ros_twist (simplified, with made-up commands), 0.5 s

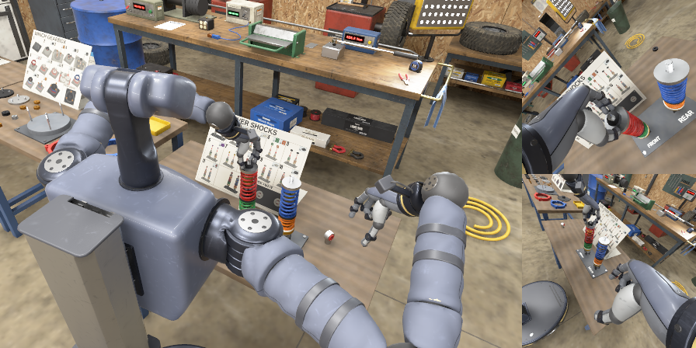R 260 -401 1123, -16 28 -94, 87 50 0, 48, tips 15 4 124, 15 90 125, 6 44 74, -10 40 66, -22 39 60. L 487 -27 1036, 0 -1 -100, -96 29 -1, 35, tips 15 -20 124, 23 -70 125, 6 -70 125, -10 -40 65, -21 -39 59. Base. Camera -372 -400 1687, 75 29 -60, 39 -92 5

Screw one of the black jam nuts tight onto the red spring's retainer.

right_twist: {linear: {x: 0.000, y: 0.000, z: 0.000}, angular: {x: 0.00, y: 0.00, z: 0.00}}
right_gripper: {position: 0.048}
right_thumb: {thumb_x: 0.000, thumb_y: 0.000, thumb_z: 0.000}
right_index: {index_x: 0.000, index_y: 0.000, index_z: 0.000}
right_middle: {middle_x: 0.000, middle_y: 0.000, middle_z: 0.000}
right_ring: {ring_x: 0.000, ring_y: 0.000, ring_z: 0.000}
right_little: {little_x: 0.000, little_y: 0.000, little_z: 0.000}
left_twist: {linear: {x: -0.007, y: -0.002, z: -0.003}, angular: {x: 0.01, y: 0.01, z: 1.01}}
left_gripper: {position: 0.036}
left_thumb: {thumb_x: 0.000, thumb_y: 0.000, thumb_z: 0.000}
left_index: {index_x: 0.000, index_y: -0.002, index_z: 0.000}
left_middle: {middle_x: 0.000, middle_y: 0.000, middle_z: 0.000}
left_ring: {ring_x: 0.000, ring_y: 0.000, ring_z: 0.000}
left_little: {little_x: 0.000, little_y: 0.000, little_z: 0.000}
cmd_vel: {linear: {x: 0.000, y: 0.000}, angular: {z: 0.000}}
